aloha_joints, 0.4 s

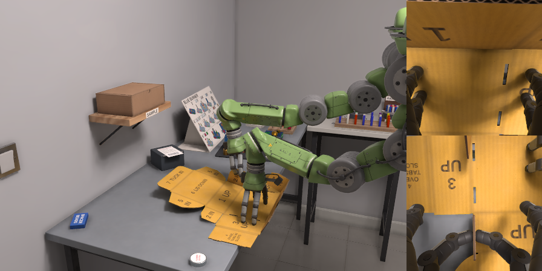R joints -9 39 20 34 53 -137 -30, 587 -113 927, -25 0 -97, 0 100 0, 124, tips 18 -73 147, 18 67 148, -18 6 139, -18 -7 139. L joints -18 -4 45 60 45 -126 -28, 488 65 874, -1 0 -100, 1 100 0, 126, tips 18 74 147, 18 -73 146, -18 -74 147, -18 74 146. Torso joints 791. Base. Camera 193 1173 1525, 38 -87 -31, -92 -40 -2
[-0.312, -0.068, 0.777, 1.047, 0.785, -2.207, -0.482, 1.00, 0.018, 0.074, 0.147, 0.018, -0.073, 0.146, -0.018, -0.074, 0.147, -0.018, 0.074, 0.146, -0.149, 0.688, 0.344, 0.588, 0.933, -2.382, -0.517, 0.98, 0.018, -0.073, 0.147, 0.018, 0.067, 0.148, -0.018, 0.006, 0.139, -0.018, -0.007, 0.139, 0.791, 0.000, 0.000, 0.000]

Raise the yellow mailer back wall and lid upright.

[-0.309, -0.055, 0.740, 1.029, 0.772, -2.172, -0.503, 0.92, 0.019, 0.067, 0.149, 0.018, -0.069, 0.148, -0.018, -0.073, 0.147, -0.018, 0.070, 0.147, -0.155, 0.576, 0.407, 0.686, 1.011, -2.486, -0.433, 0.98, 0.018, -0.073, 0.147, 0.018, 0.067, 0.148, -0.018, -0.005, 0.133, -0.018, 0.003, 0.134, 0.791, 0.000, 0.000, 0.000]
